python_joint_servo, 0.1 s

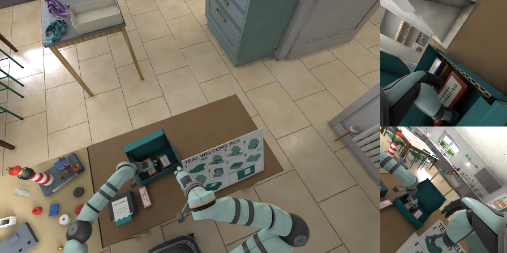R joints 101 103 -49 134 121 -89 78, 420 -243 1132, 13 3 -99, 97 20 14, 52, tips 13 7 104, 17 72 105, 3 72 105. L joints 86 17 -70 52 102 -53 -25, 626 -87 803, 21 4 -98, -16 99 0, 50, tips 13 -8 104, 18 -71 105, 3 -71 106. Torso joints 180. Base. Camera 263 -248 1878, 44 -11 -89, -32 -95 -4
right.servo_j([1.766, 1.801, -0.847, 2.341, 2.117, -1.553, 1.360])
right.gripper.move(0.052)
right.move_thumb(0.013, 0.007, 0.104)
right.move_index(0.017, 0.072, 0.105)
right.move_middle(0.003, 0.072, 0.105)
left.servo_j([1.508, 0.290, -1.215, 0.900, 1.777, -0.928, -0.431])
left.gripper.move(0.050)
left.move_thumb(0.013, -0.008, 0.104)
left.move_index(0.018, -0.071, 0.105)
left.move_middle(0.003, -0.071, 0.106)
torso.move(0.180)
base.move(0.000, 0.000, 0.000)

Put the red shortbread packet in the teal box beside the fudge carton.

left.servo_j([1.509, 0.291, -1.215, 0.901, 1.777, -0.928, -0.430])
left.gripper.move(0.035)
left.move_thumb(0.014, -0.009, 0.104)
left.move_index(0.018, -0.069, 0.105)
left.move_middle(0.003, -0.070, 0.106)
